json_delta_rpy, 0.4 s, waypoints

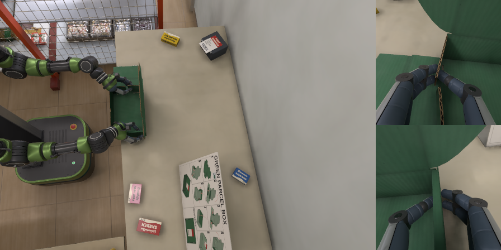R 661 -150 833, 76 -3 -65, -4 -100 0, 8, tips 0 -12 143, 12 13 145, -12 13 145. L 633 109 844, 78 -2 -62, -2 -100 0, 0, tips 0 6 145, 12 -7 146, -12 -10 146. Base. Camera 749 -535 2103, 12 30 -95, 99 -14 8

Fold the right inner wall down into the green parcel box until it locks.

{"right": {"position": {"x": 1.0, "y": 1.0, "z": -25.6}, "rotation": {"roll": -0.1, "pitch": -2.5, "yaw": 0.6}, "grip": 0.24, "thumb": {"thumb_x": 0.0, "thumb_y": -12.4, "thumb_z": 2.1}, "index": {"index_x": 0.0, "index_y": 8.9, "index_z": 0.8}, "middle": {"middle_x": 0.0, "middle_y": 9.5, "middle_z": 1.0}}, "left": {"position": {"x": 1.0, "y": -0.3, "z": -0.7}, "rotation": {"roll": 0.0, "pitch": 0.2, "yaw": 0.0}, "thumb": {"thumb_x": 0.0, "thumb_y": -16.1, "thumb_z": -8.1}, "index": {"index_x": 0.0, "index_y": 17.2, "index_z": -8.7}, "middle": {"middle_x": 0.0, "middle_y": 16.0, "middle_z": -8.0}}, "base": {"forward": -0.2, "left": 0.0, "turn_left": 0.0}}
